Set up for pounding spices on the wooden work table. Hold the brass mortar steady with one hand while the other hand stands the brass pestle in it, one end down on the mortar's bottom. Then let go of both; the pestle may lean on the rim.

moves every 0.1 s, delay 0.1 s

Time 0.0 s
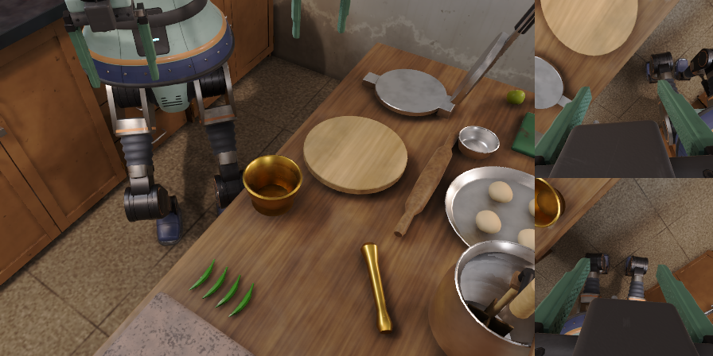C549 R443602390501600500402501481080e377555415 L524614443500600499402500480080e551563509

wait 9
R509510499498499498460 L508509498498500500471
R519520498496498496460 L515519494495501499500
R529530498493497494461 L519524488490503499500
R533535497492496493500 L518523483486503498500
R530532497492496493500 L514518482486503498500e514563497
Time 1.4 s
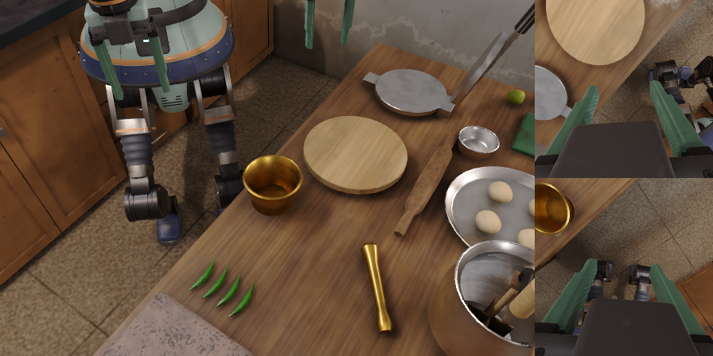C549 R452612389508599492403506477054e380559413 L531622439501599489402499483052e557580511

R525527497493497494500 L509514482489503498500e509572482
R521523497494497495500 L507511483490503498500e503571479
R524527496493496494500 L510514480489502498500e497558487
R531534495490495491500 L512516472486502498500e494541499
R534539494488494489500 L512516465483504497500e492534502
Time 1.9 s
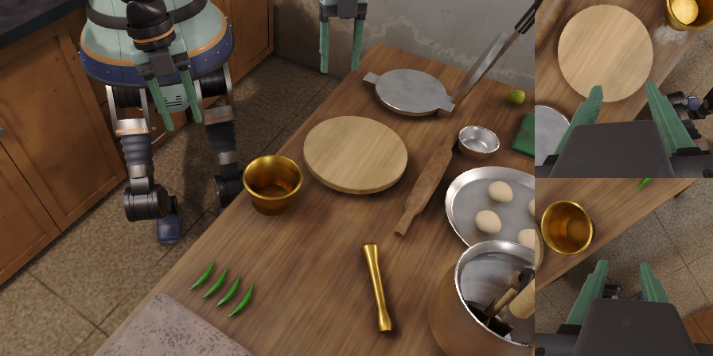C549 R467627387520596480406513469038e385565411 L536630428503594467401499488051e558613504

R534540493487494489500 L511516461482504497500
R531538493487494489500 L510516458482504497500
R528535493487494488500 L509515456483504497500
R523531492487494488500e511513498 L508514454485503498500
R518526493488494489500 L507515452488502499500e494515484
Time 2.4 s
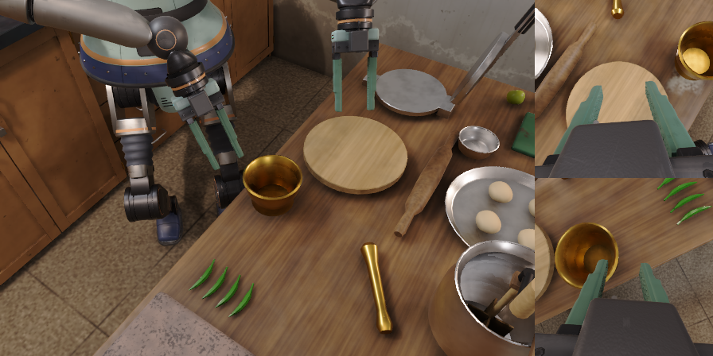C549 R484648384542582462414523455038e393573409 L542639406504579439400501495051e553627503

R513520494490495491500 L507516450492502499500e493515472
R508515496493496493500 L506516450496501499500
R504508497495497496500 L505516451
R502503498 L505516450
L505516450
